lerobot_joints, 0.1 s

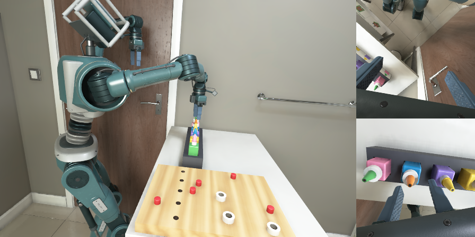R joints 108 17 -115 73 -68 78 62, 545 -94 174, 0 -1 -100, -22 -98 1, 44. L joints -17 140 65 115 149 -95 65, 266 147 427, 0 0 -100, 0 100 0, 110. Torso joints 440. Base. Camera -46 -980 479, 45 84 -29, 89 -45 7
{"right_j1.pos": 107.9, "right_j2.pos": 17.4, "right_j3.pos": -115.0, "right_j4.pos": 73.0, "right_j5.pos": -67.7, "right_j6.pos": 77.7, "right_j7.pos": 62.0, "right_grip.pos": 40, "left_j1.pos": -16.7, "left_j2.pos": 140.4, "left_j3.pos": 65.2, "left_j4.pos": 114.7, "left_j5.pos": 148.9, "left_j6.pos": -94.7, "left_j7.pos": 64.9, "left_grip.pos": 100, "t1.pos": 440.4, "forward.pos": 0.0, "left.pos": 0.0, "turn_left.pos": 0.0}

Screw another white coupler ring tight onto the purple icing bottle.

{"right_j1.pos": 111.2, "right_j2.pos": 24.2, "right_j3.pos": -113.5, "right_j4.pos": 78.8, "right_j5.pos": -67.9, "right_j6.pos": 80.9, "right_j7.pos": 51.4, "right_grip.pos": 43, "left_j1.pos": -16.8, "left_j2.pos": 140.5, "left_j3.pos": 65.3, "left_j4.pos": 114.7, "left_j5.pos": 148.9, "left_j6.pos": -94.7, "left_j7.pos": 64.9, "left_grip.pos": 100, "t1.pos": 440.3, "forward.pos": -0.2, "left.pos": -0.2, "turn_left.pos": 0.0}
